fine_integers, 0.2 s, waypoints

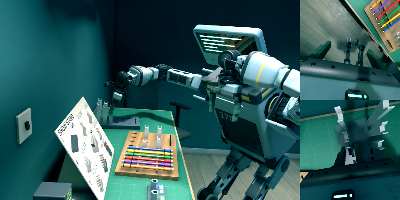R 550 -540 100, 31 -15 -94, -44 -90 0, 26. L 398 169 289, 0 0 -100, 0 -100 0, 110. Base. Camera 1175 856 601, -52 -81 -27, -85 52 6
54952,-53998,9966,29389,-6738,5238,2632,39820,16874,28937,31406,26,-3,11000,0,0,0

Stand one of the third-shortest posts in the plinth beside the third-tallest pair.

54951,-53999,12167,29390,-6742,5252,2632,39806,16886,28945,31405,25,0,11000,11,2,0
